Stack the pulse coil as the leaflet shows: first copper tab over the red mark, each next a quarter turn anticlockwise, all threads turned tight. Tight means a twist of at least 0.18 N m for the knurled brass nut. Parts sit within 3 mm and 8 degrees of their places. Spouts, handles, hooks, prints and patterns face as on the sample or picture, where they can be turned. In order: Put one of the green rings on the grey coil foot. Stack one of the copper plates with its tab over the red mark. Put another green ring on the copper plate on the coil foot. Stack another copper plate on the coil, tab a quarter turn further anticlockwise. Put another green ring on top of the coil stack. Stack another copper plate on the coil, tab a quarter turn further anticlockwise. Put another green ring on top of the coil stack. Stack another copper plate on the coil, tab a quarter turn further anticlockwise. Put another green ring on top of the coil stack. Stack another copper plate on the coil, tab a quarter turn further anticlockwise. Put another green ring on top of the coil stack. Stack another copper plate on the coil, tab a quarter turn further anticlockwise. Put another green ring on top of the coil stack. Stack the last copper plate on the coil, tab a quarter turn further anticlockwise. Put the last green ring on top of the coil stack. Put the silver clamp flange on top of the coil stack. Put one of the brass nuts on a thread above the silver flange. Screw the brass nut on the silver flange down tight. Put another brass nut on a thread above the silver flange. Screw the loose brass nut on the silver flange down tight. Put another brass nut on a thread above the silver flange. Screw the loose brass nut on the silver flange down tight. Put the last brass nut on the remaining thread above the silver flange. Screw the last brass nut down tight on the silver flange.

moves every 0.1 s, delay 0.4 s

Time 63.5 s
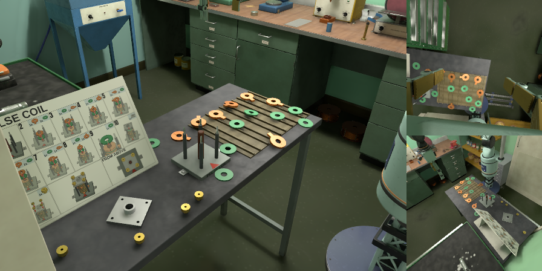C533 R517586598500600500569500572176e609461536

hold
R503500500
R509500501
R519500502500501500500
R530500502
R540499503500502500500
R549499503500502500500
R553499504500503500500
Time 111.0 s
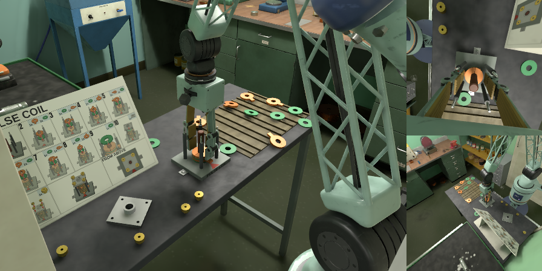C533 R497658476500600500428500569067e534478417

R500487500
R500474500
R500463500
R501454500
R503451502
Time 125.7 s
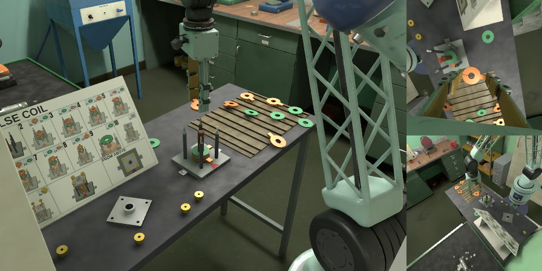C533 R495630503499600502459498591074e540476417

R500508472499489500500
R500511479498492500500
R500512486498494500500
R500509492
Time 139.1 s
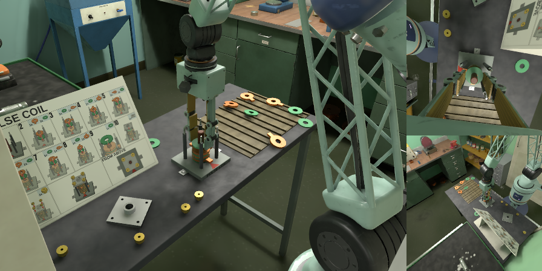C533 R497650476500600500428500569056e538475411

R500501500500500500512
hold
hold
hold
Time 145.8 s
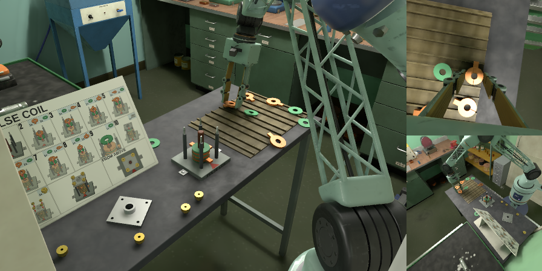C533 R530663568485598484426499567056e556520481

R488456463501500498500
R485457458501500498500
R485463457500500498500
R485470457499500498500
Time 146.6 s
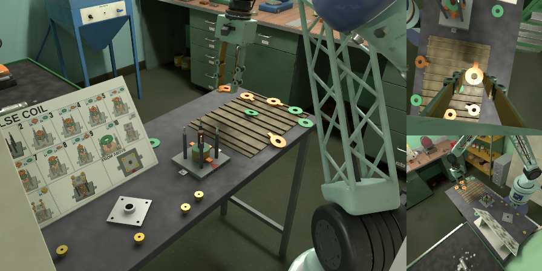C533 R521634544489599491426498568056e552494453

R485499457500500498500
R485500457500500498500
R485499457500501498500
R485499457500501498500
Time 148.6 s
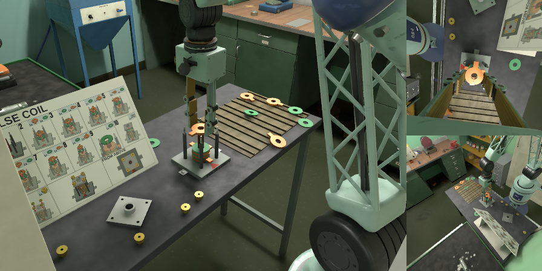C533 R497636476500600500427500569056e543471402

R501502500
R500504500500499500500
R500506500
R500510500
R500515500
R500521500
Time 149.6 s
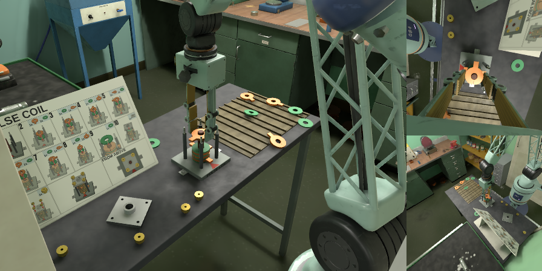C533 R497642476500600500427500568056e541472406

R500504500
hold
R500501500
hold
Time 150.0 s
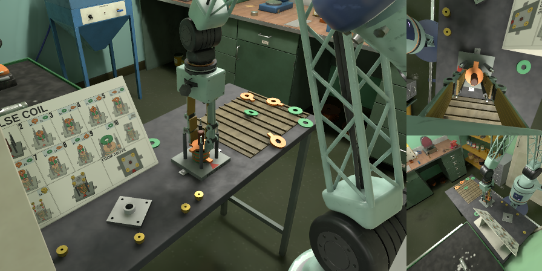C533 R497652476500600500427500568056e537475412

hold
R500501500500500500511
hold
hold
hold
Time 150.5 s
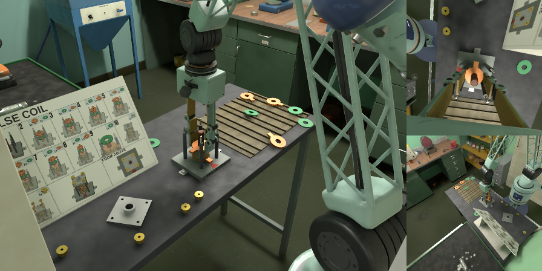C533 R497652476500600500427500568056e537476413

hold
hold
R500496500500500500506
R500490500
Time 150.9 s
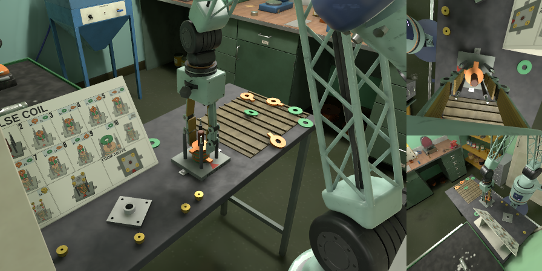C533 R497652476500600500427500568068e537476413

R500480500
R500473500
R501466501
R502462503499500500500
R506466508
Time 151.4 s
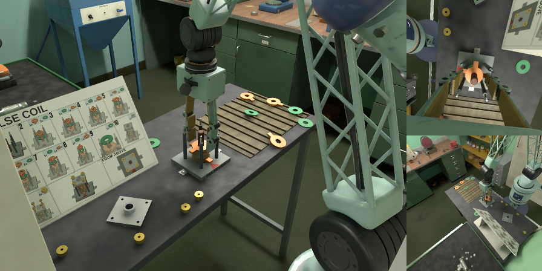C533 R497649476500600500427500568073e538475411

R510475515
R516486524498500501500
R520493531497501502500
R524498537
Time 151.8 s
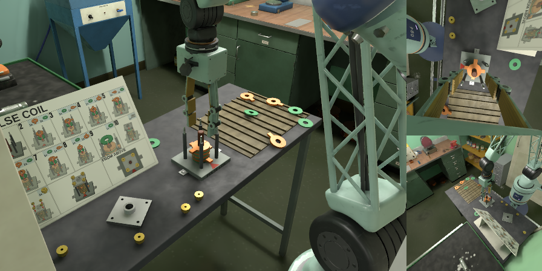C533 R498634477500600500427499568073e543471403

R526500538498500501500
R526501538499500501500
R526502539499500501500
R526501539499500501500
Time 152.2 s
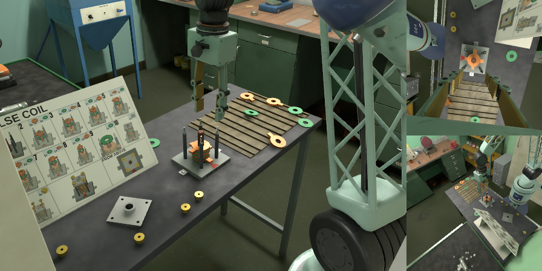C533 R505628487497600497427500569074e548471405

R526501540499500501500
R526501539499500501500
R526504538499500501500
R526510539499501501500
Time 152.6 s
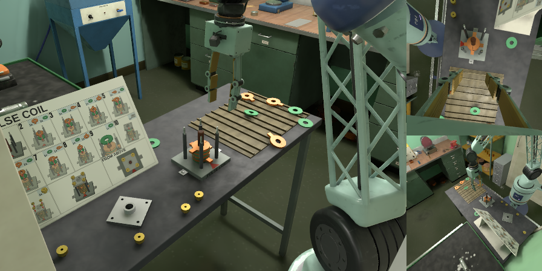C533 R516628504494600493427500568074e551475417

R526516539499501501500
R526526539500500501500
R526533539500500501500
R525540539500500501500
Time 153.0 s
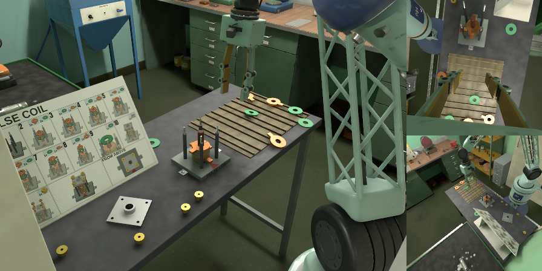C533 R528629521491599490427501568074e555480430

R525542538499500501500
R522539533500501501500
R518533528501501501500
R513523519
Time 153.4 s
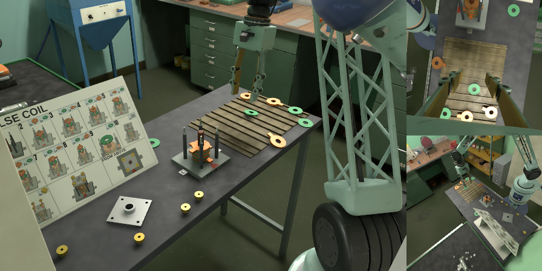C533 R539641537489598486427501569074e560490448

R509516513502500500500
R504509506
R501504502
R499501500501500499500
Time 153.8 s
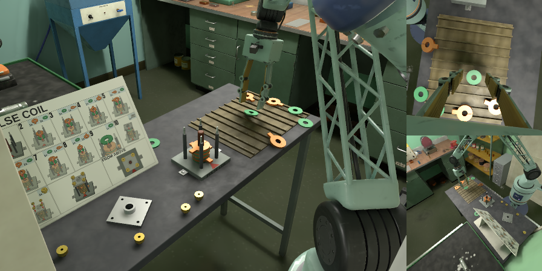C533 R548656551486598484428501569073e565504467

R500500500
R500501500
hold
hold
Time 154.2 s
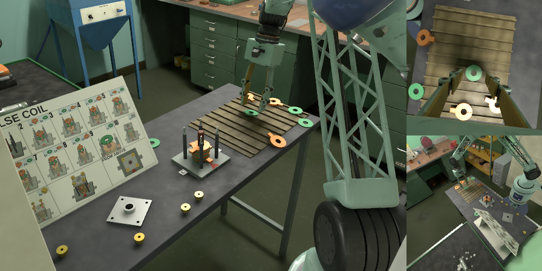C533 R549659553486598485428500569074e566508470

hold
R499501498
R498504496
R498508496
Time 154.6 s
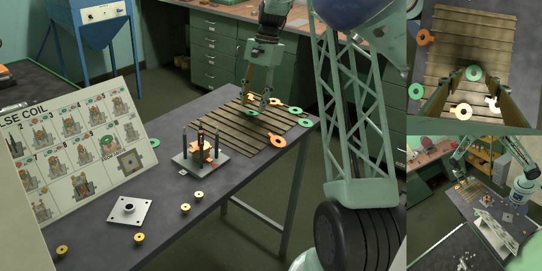C533 R549660553486598485428501569074e566508470

R499511497
R499510498
R499506499
R499503500
hold
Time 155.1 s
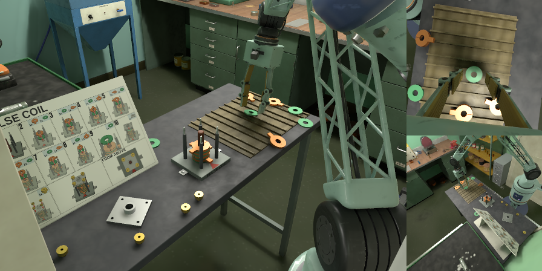C533 R549661552487598485428501569074e565508470

R500500500
hold
R500500500499500500473
hold
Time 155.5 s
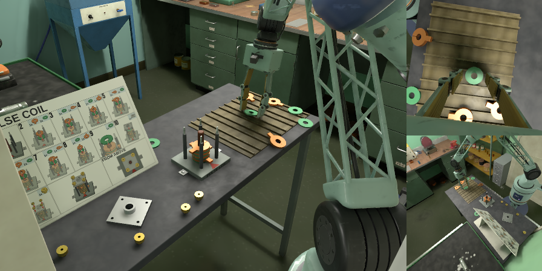C533 R548664551487598485428501569074e565509471

R500500500500500500500
hold
hold
hold
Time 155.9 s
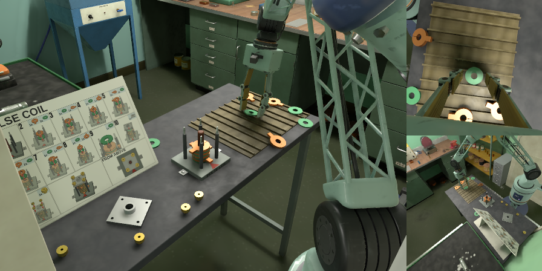C533 R548664552486598484428501569068e565509471

hold
hold
hold
hold
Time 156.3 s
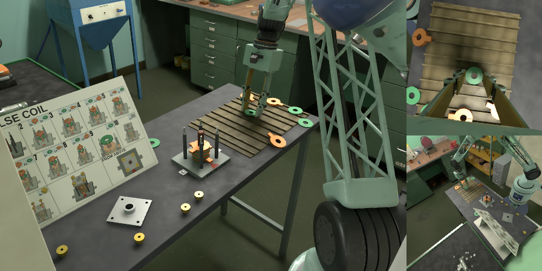C533 R548664551486598485428501569055e565509471

R500497500
R499491498
R496482494
R492475489
R488466482501500499500
R484461475501500498500
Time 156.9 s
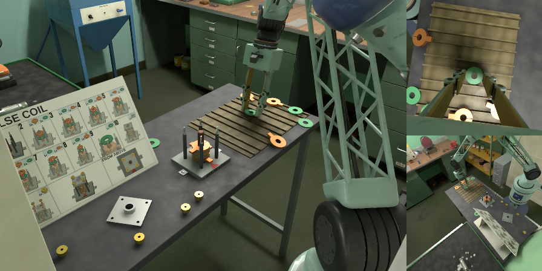C533 R548663551486598485428501569055e565509471

R479458469501500498500
R476459466501499498500
R475463463500499498500
R475469463500500499500
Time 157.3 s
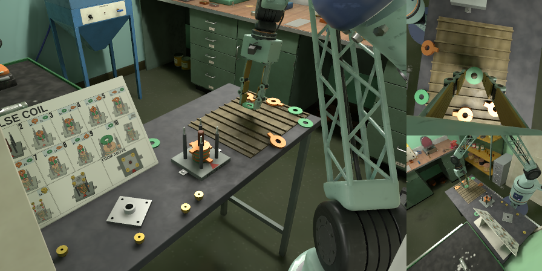C533 R544651545487598487428500569055e564501463

R475479463500500499500
R475487463500500499500
R474494463500500499500
R475498463500500498500
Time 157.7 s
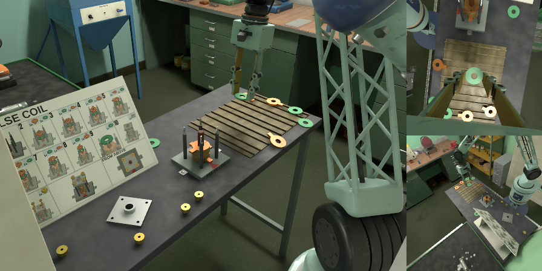C533 R534635531491599491428500569055e559487444

R475500463500500498500
R475500463501500499500
R476500463501500499500
R476500463501500499500
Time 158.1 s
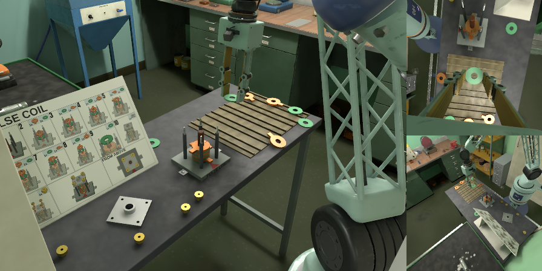C533 R524630515493600493428500569055e554479428

R475500463500500499500
R475499463500499499500
R476500466501499499500
R478500468
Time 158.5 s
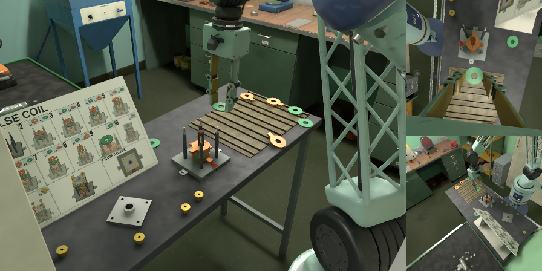C533 R513630499497600497428500569055e550474416

R482500474500500500500
R486502480
R492507487
R496512494
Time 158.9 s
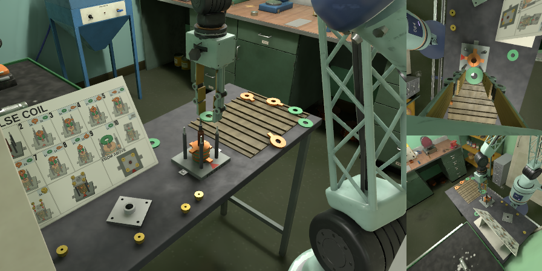C533 R503630484500600500427500569055e547471405

R498513499
R500511500500500500500
R501507500
hold
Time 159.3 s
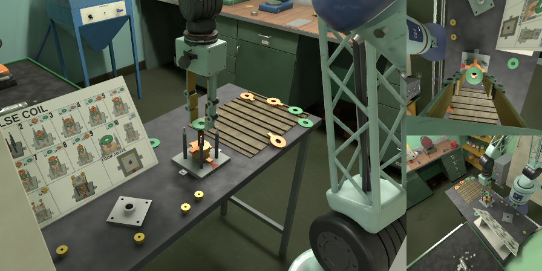C533 R498632476500600500427500569055e545470400

hold
hold
R500502500
R500504500
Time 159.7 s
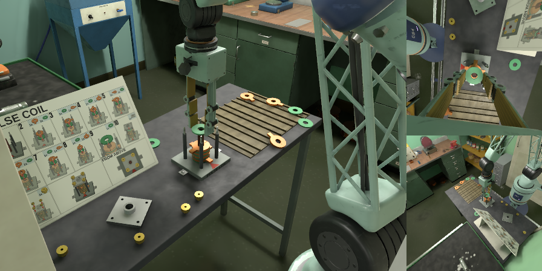C533 R497636476500600500427500569055e543471403

R500506500
R500509500
R500516500
R500522501
R500524500
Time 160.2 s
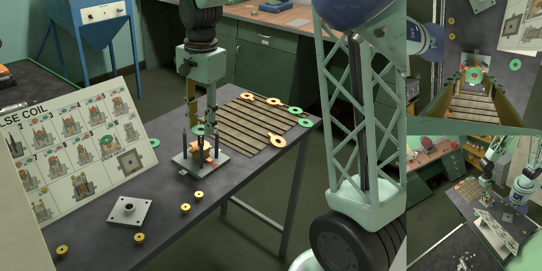C533 R497637476500600500427500569055e543471403

R500523500
R500515500
R500507500
hold
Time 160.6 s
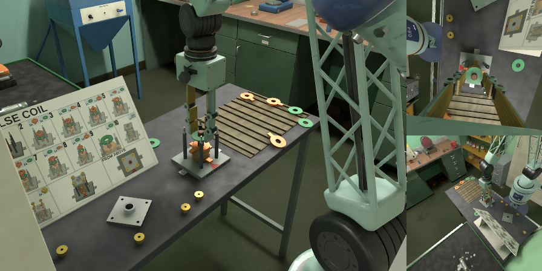C533 R497643476500600500427500569055e540473407

hold
hold
R500501500500501500513
hold
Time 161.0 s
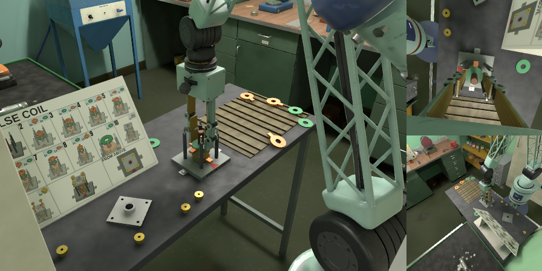C533 R497650476500600500427500569055e538475412

hold
hold
hold
hold
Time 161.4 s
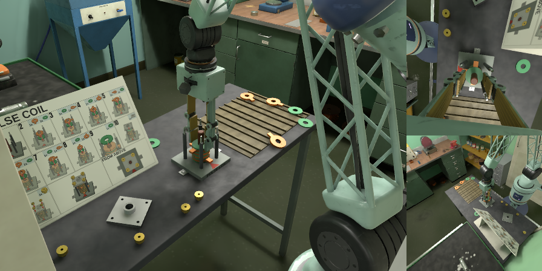C533 R497650476500600499428501569055e538475412

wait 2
R500496500500499500524
R500490500
R500481500
R500473501500501500500
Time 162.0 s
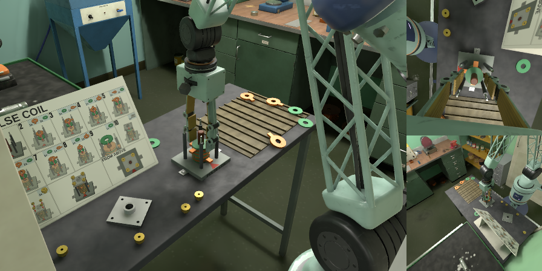C533 R497650476500600500428500569068e538475412

R502465505
R505460510500501500500
R509458518500501500500
R512459526500502500500
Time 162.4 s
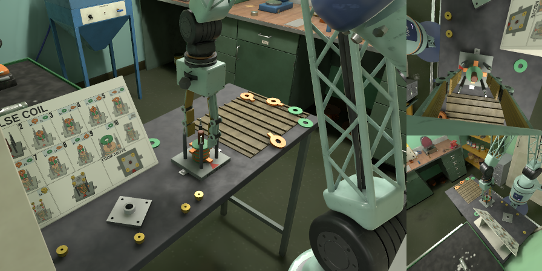C533 R497645476500600500427500569090e539474409

R516466534499503499500
R519474539499503499500
R520484543500503499500
R520491543501504499500
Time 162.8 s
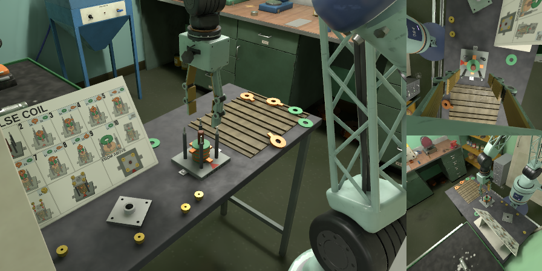C533 R500627481499600501429499570092e546470401

R520498544501504499500
R521501543501503499500
R521501543501503499500
R520501543502504499500
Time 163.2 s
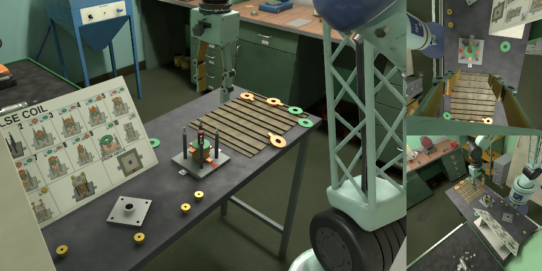C533 R508617498499600499432500573092e550471405

R520501543502504499500
R521501543502503499500
R521503543502503499500
R520505543502504499500
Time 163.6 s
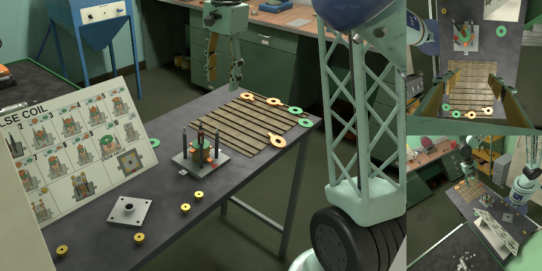C533 R516616516499600498436501577092e551475417

R520511543501504499500
R520518543501503499500
R521528543502503499500
R521535542502503500500
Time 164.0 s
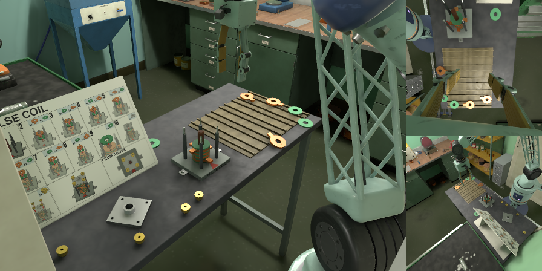C533 R525617534499600499440501580092e552480430

R521541543502504500500
R520544543502504499500
R520545542503503499500
R519544541503503499500
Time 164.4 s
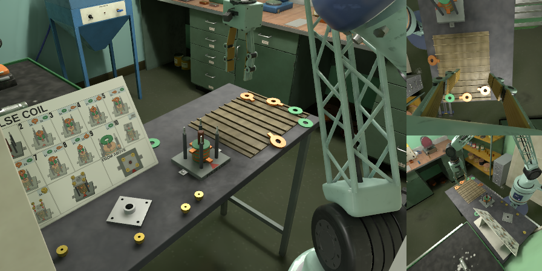C533 R534625552500600498444501583092e554490446

R517539536502503500500
R514533530502503500500
R511523522
R507516514
